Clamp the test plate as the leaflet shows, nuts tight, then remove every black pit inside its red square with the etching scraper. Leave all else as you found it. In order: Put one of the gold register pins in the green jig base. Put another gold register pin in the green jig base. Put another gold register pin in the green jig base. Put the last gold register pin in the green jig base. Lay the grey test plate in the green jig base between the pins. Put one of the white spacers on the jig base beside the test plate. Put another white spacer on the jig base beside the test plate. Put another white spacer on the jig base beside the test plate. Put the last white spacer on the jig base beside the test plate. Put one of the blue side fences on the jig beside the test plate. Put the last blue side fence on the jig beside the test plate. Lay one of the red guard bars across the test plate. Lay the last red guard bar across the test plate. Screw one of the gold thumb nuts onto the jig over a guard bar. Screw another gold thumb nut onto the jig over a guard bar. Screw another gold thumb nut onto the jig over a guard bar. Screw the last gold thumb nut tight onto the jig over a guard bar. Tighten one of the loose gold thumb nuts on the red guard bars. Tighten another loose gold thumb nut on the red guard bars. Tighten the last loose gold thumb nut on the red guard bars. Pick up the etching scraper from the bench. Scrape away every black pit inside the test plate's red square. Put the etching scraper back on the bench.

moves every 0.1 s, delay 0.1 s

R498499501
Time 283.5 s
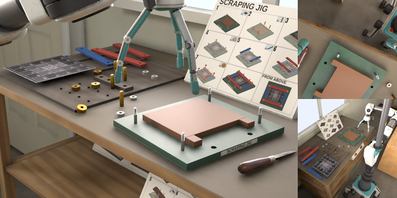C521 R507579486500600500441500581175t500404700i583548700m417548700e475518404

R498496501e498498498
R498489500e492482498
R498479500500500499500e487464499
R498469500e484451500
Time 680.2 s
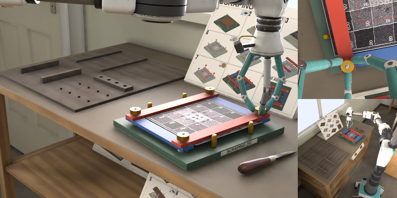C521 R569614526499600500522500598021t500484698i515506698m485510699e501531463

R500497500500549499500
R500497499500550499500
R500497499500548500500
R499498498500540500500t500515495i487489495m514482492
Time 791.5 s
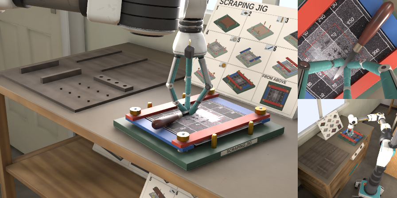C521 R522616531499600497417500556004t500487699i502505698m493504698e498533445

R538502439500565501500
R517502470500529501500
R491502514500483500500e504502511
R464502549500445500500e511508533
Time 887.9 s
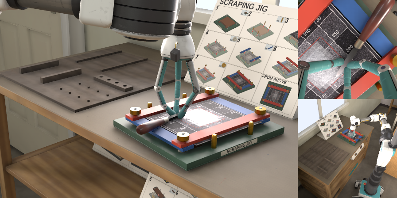C521 R515616526499600497420501560005t500487699i502505699m492505699e495533438

R541503434500564501500
R518503468500529501500
R490503515500483500500
R461503553500445500500e515520536
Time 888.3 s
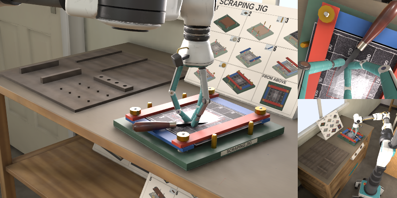C521 R525616512497600499459500591006t500487699i501506699m492505699e492528430

R449503561499436500500
R474503528500471500500
R511503487500517500500
R538503448501555501500
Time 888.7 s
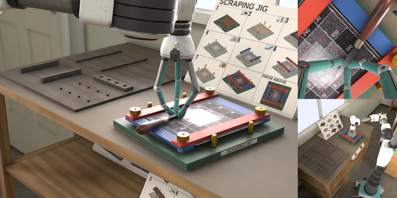C521 R515616526499600497420501560005t500487699i502505699m492505699e495532438

R541503433500564501500
R519503467500529501500
R490503515500483500500
R462503553499445500500
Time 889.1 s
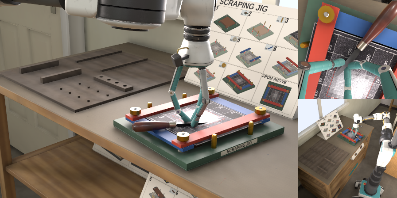C521 R525616512497600499459499591006t500487699i501506699m492505699e492528430

R449503561499436500500
R474503528499471500500
R511503487500517500500
R537503448501555500500
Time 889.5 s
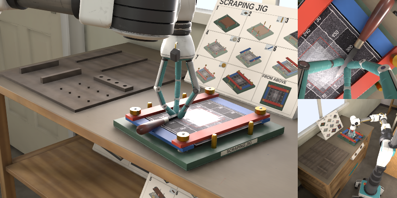C521 R515616526499600497420501560005t500487699i502505699m492505699e495533438

R541503433501564501500
R518503467500529501500
R491503515500483500500
R462503554499445500500e515521535
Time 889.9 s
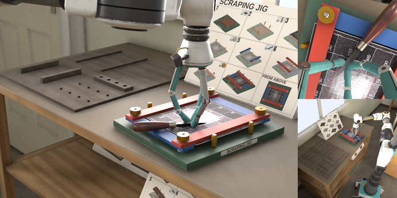C521 R525616512497600499459500591006t500487699i501506699m492505699e492528430

R449503561499436500500
R474503528500471500500i497495498
R511503487500517500500i496494498
R538503448501555501500
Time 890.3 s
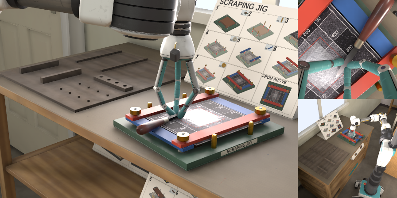C521 R515616526499600497420501560005t500487699i502505699m493505699e495532438

R541503433500565501500
R521503463500533501500
R496503508500491500500
R471503545499456500500
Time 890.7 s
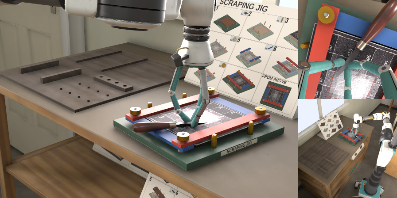C521 R525616511497600499461499592006t500488699i502506699m492506699e492527430

R457503558499443500500
R462503544499454500500
R475503525
hold
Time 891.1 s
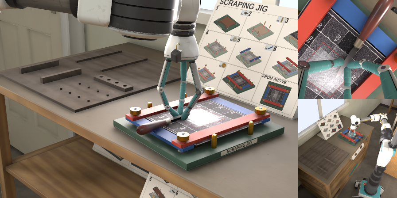C521 R516616526499600497420501560005t500486699i502504699m493504699e496534440

hold
hold
hold
R514503482501520501500
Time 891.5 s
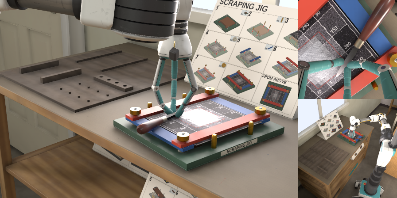C521 R514616527499600497417501556005t500486699i502504699m493504699e496534440

R531503463501540501500
R541503442500558501500
R535503438500557500500
R512503474500522500500
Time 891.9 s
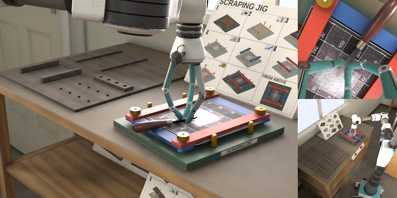C521 R524616514497600499454500589006t500488699i501506699m492506699e493528431

R486502520500479500500
R459502555499443500500e516523538
R448502562499435500500
R474502528499470500500
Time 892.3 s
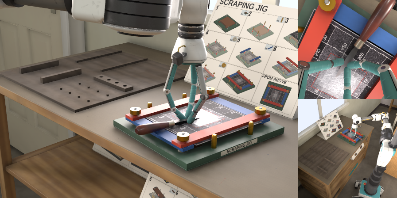C521 R517616523498600498426500567005t500486699i502504699m493504699e495532437

R512503486500517500500
R538503447500555501500
R541503433501565501500
R518502468500529501500
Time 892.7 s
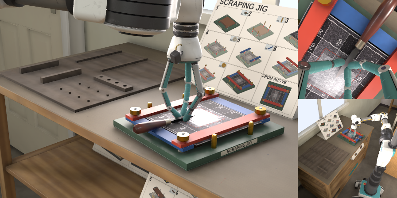C521 R523616515497600499450500587006t500488699i501506699m492506699e493529431

R491502516500483500500
R461502554499445500500
R449502561499436499500
R474502528500471500500
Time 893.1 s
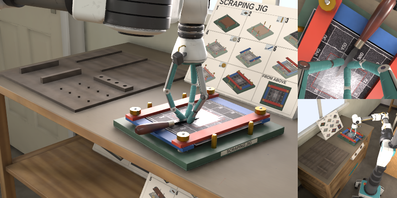C521 R517616523498600497426500567005t500486699i502504699m493504699e495532437

R511502486500517500500
R538503448501555501500
R542503433501564501500
R518503467500529500500
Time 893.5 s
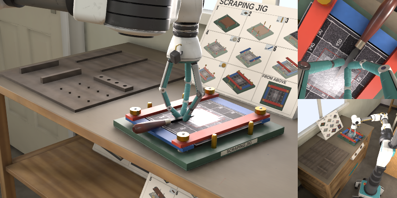C521 R523616515497600499450500587006t500488699i501506699m492506699e493529431

R490502515500483500500
R461502554499445500500e515523535
R448502562499436500500e516523541
R474502528499471500500
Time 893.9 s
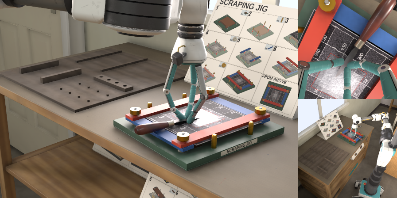C521 R517616523498600498426500567005t500486699i502504699m492504699e495532437

R511502486500517500500
R539503447501555501500
R542503433501564501500
R518503467500529500500
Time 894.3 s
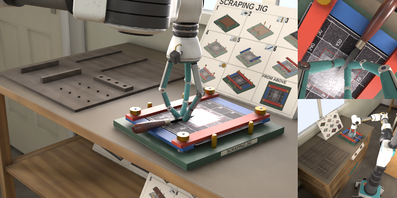C521 R523616515497600499450499587006t500488699i501506699m492505699e493528431

R490502516499483500500
R461502554499445500500
R448502562499436500500
R474502528500471500500
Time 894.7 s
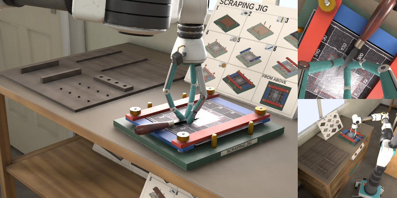C521 R517616523498600497426500567005t500486699i502504699m492504699e495532437

R511502486500517500500
R538503447501555501500
R541503433501564501500
R518502467500529500500
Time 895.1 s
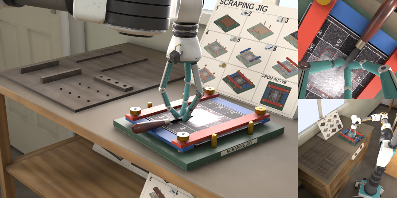C521 R523616515497600499450500587006t500488699i501506699m492506699e493528431

R490502515499483500500
R461502554499445500500
R448502562499435500500e516524541
R471502532500467500500
